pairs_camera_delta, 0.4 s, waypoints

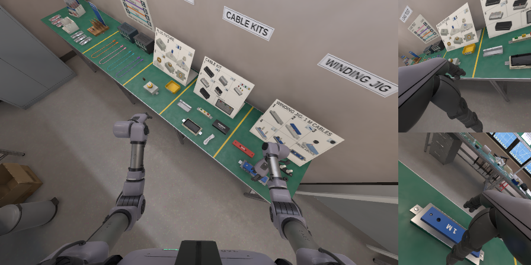R 383 256 862, 0 36 93, -59 75 -29, 96, tips 15 -13 123, 26 106 124, 5 106 126, -11 40 66, -27 37 60. L -309 -39 800, 0 36 93, -2 93 -36, 96, tips 15 12 123, 26 -105 124, 5 -106 125, -16 -106 122, -40 -102 103. Base. Camera 968, 0 -36 -93

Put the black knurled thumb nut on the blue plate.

R: position x=+39 y=+6 z=-9 rotation rx=-0.3 ry=+9.4 rz=+24.9 grip=-10 thumb thumb_x=+0 thumb_y=+10 thumb_z=+1 index index_x=-1 index_y=-10 index_z=+1 middle middle_x=+0 middle_y=-10 middle_z=+0 ring ring_x=+0 ring_y=+0 ring_z=+0 little little_x=+0 little_y=+0 little_z=+1 | base forward=+0 left=+0 turn_left=+0.0
